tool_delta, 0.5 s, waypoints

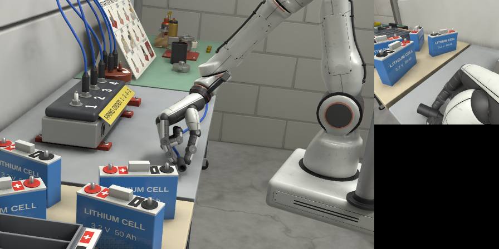R 32 546 1255, 16 82 -55, -96 0 -29, 4, tips 21 49 175, 22 86 178, 9 63 92, -14 58 82, -31 58 74. Base. Camera 592, 3 34 94, 100 -9 0

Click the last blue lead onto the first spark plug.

R529524413495469480496t507533487i507465484m500501497r500502498l500500499 B500500500
